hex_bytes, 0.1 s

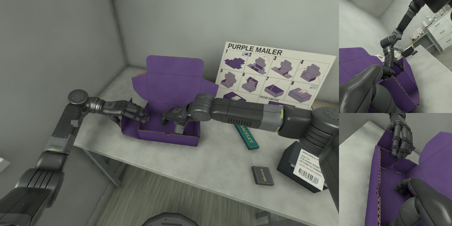R 12 528 379, -1 100 1, -79 -2 62, 82, tips 15 -2 124, 21 94 125, 4 94 125, -12 95 122, -27 95 107. L -154 490 378, 58 81 -7, -81 58 9, 96, tips 15 13 123, 21 -106 124, 4 -106 125, -12 -107 122, -28 -104 102. Base. Head 3 44. Camera 545, 0 75 67, 100 0 0

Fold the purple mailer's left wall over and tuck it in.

8008008008008008002648008008008008008008008008008008008008008008008017B07E97B9802801000800800800800800800800800800800800800800800800800800800800800
